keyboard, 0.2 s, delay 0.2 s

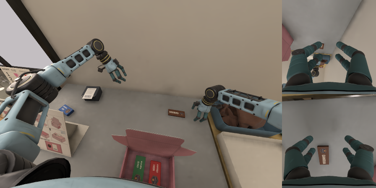R 382 598 340, 0 100 0, -19 0 -98, 78, tips 19 -47 131, 19 47 131, -19 47 131, -19 -47 131. L -121 410 494, 50 87 -4, 1 4 100, 35, tips 19 26 131, 19 -25 131, -19 -25 131, -19 26 131. Base. Camera 1481, 0 75 66, 100 0 0

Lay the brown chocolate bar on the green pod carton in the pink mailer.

B 11 0 0.1
